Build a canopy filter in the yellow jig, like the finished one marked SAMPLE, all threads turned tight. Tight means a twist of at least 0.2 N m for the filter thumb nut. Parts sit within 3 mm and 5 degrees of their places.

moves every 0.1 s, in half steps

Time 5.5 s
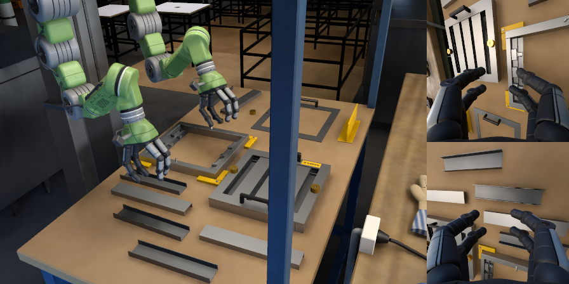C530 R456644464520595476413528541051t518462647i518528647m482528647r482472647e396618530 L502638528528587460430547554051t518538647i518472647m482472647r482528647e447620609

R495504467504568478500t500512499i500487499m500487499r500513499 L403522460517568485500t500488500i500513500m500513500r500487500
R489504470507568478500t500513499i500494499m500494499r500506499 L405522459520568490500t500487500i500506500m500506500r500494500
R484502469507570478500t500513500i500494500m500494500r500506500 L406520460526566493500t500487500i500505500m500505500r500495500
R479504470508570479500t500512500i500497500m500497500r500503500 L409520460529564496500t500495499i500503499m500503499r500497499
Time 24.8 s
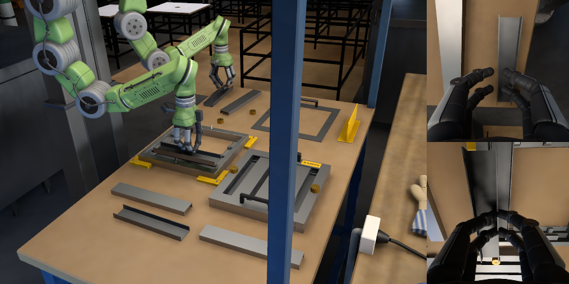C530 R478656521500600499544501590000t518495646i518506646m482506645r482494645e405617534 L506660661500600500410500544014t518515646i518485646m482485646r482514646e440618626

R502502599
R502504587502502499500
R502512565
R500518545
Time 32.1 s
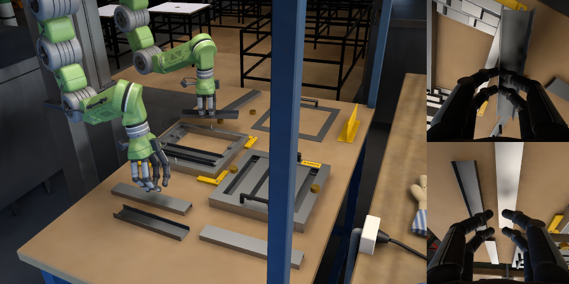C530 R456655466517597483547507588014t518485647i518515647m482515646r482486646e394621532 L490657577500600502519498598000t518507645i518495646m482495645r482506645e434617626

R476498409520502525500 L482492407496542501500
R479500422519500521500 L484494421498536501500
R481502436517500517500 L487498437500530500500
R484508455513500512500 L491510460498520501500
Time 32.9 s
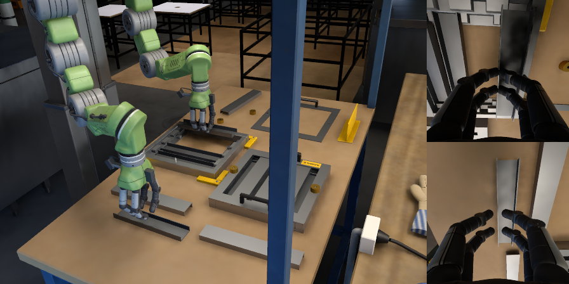C530 R451659447500600500547500588014t518485647i518515647m482515646r482486646e408613510 L487661559500600501544499590000t518507645i518495646m482495645r482506645e441618618

R498506501 L500508503
R498502501500500500500 L500502503
hold
hold
R500498503
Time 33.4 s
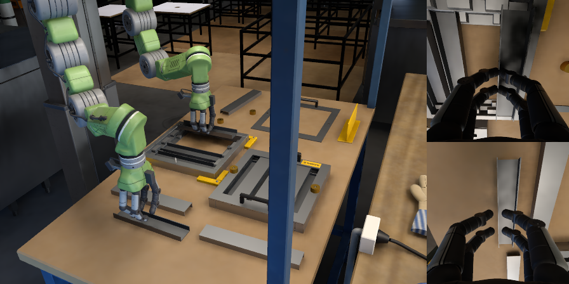C530 R451660447500600500547500588014t518485647i518515647m482515646r482486646e408614510 L487662559500600501544499590000t518507645i518495646m482495645r482506645e441619618

hold
R501498504
R502498506 L500500506
hold
hold
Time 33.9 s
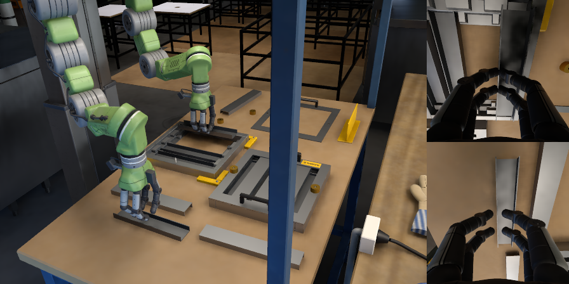C530 R451660448500600500547500588014t518485647i518515647m482515646r482486646e408614510 L487662560500600501544499590000t518507645i518495646m482495645r482506645e441619618

Lm500532478r500466477
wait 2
L500502500502500499500
L502508499
L500518500499500496500
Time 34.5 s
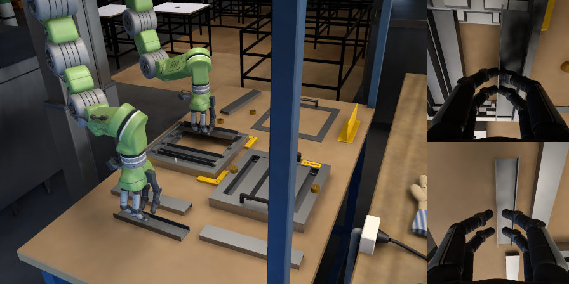C530 R451660448500600500547500588014t518485647i518515647m482515646r482486646e408614510 L488663560501600501544499590000t518507645i518495646m482495645r482506645e441619618

R497504503 L500522503
R497518503500502500500 L497522503497500497500
R497530503 L497518503497500497500
R497534503 L495512504
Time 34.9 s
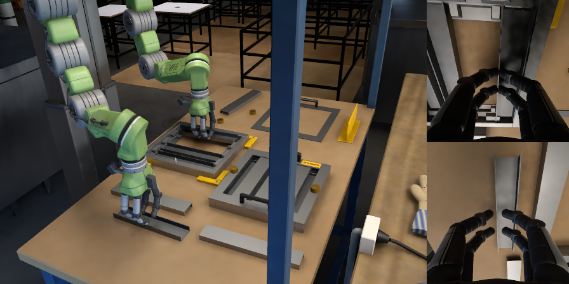C530 R451665448500600501547499588014t518485647i518515647m482515646r482486646e408615510 L487668560503600500544499590000t518507645i518495646m482495645r482506645e440621620

R498532501 L494508505
R498524501 L495504504501500502500
R498518501 L497506503503500503500
R498512501 L501508502502500506500
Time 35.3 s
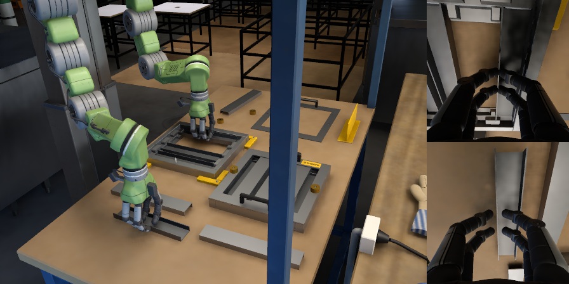C530 R451669448500600501547499588014t518485647i518515647m482515646r482486646e408616511 L487669560502600500544499590000t518507645i518495646m482495645r482506645e439621620

L503508500502500506500
R498502501
L500500503
hold
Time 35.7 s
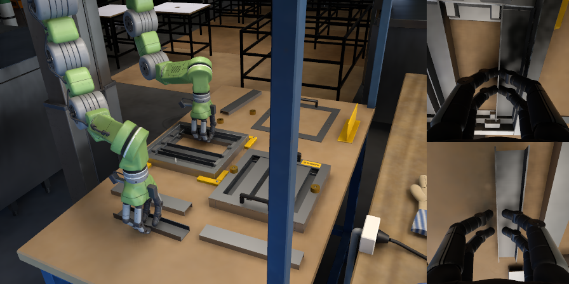C530 R451671448500600500547499588014t518485647i518515647m482515646r482486646e407616511 L487670560500600502544499590000t518507645i518495646m482495645r482506645e440621619

Rt500505500i500494500m500496500r500504500 Lt500485492i500522487m500519490r500480489
Lt500499499i500502499m500502499r500498499
Rt500505500m500496500r500504500 Lt500501500i500499500m500499500r500501500
R500498503t500505500i500494499m500496500r500504500 Lt500501500i500499500m500499500r500501500
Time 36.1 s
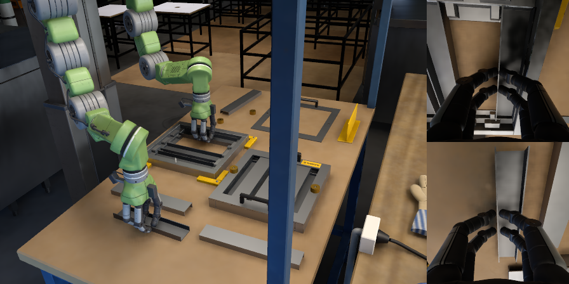C530 R451671448500600500547499588003t518490647i518509647m482511646r482489646e407616511 L487670560500600501544499590000t518509646i518493646m482492646r482508646e440621619

Rt500505500i500494499m500496500r500504500 L498500501t500501500i500499500m500499500r500501500
Rt500505500i500495500m500496500r500504500 Lt500502500i500498500m500498500r500502500
Rt500499500i500500499m500496500r500505500 Lt500504499i500497499m500497499r500503499
Rt500504498i500494497m500496498r500505498
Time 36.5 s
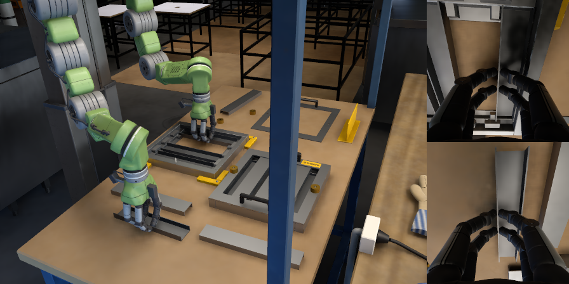C530 R451671448500600500547500588000t518492647i518508647m482508647r482492647e407616511 L487670560500600502544499590004t518511645i518492646m482491646r482510646e440621619

Rt500515492i500479488m500481490r500519490 Lt500502500i500495500m500496500r500503500
Rt500525486i500466479m500469480r500531480 Lt500501501i500495501m500496501r500503501
Rt500527483i500462474m500464475r500535475 Lr500503501
Ri500463474 Lt500501501m500498501r500502501
Rm500466476
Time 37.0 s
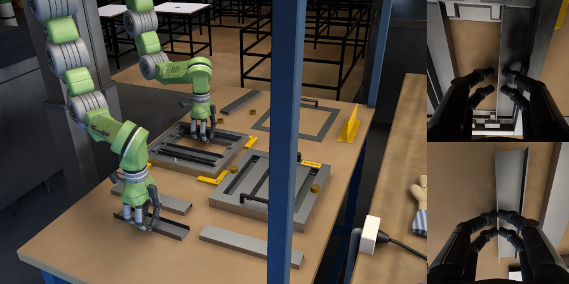C530 R451671448500600501547499588000t518495646i518506646m482506645r482495646e407616511 L487670560500600502544499590012t518514646i518486646m482486646r482514646e440621619

hold
hold
R500482503 L500486503
R500466506 L500470503
R506450522 L500450503
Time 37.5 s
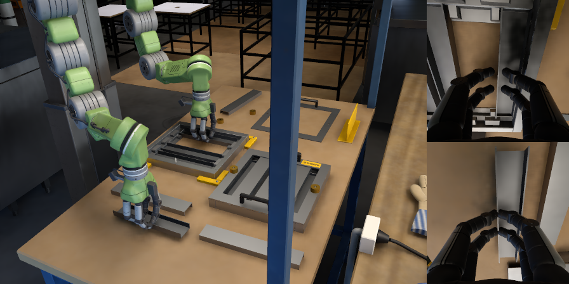C530 R451668448500600500547500588000t518495646i518506646m482506645r482495646e408616511 L487668560500600502544499590012t518514646i518486646m482486646r482514646e441620619

R510446545 L500438506499498498500t500503500i500496500m500497500r500503500
R521452575 L511446528495488494500t500509500i500491500m500491500r500509500
R529468600 L524464554489476491500t500514500i500486500m500486500r500514500
R534480614 L532484579482466486500t500517500i500483500m500482500r500518500
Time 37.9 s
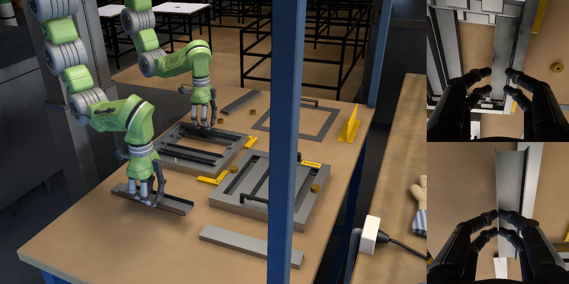C530 R455659461500600500547500588000t518495646i518506646m482506645r482495646e406616518 L490657565503600498536501593028t518522646i518479646m482479646r482521646e439619621

R535488616 L537496593480458480500t500513500i500486500r500514500
R534492614 L542500599481454479500t500507500
R533494613 L543502601484452479500
R533494613 L545502599487452482500
